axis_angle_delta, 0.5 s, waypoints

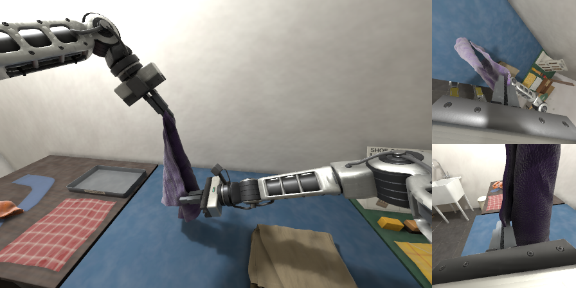R 459 84 1016, 18 94 -30, 98 -15 9, 3. L 535 119 1266, 9 -52 -85, 14 -84 53, 3. Base. Head -2 28. Camera 131 -3 1385, 88 -3 -47, -4 -100 0

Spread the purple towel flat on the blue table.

right position: -0.3 -2.6 0.4; rotation: -0.93 -0.19 -0.31 7.4; gripper: 0.0
left position: 0.2 0.3 -0.8; rotation: 0.05 -0.20 0.98 6.7; gripper: 0.0
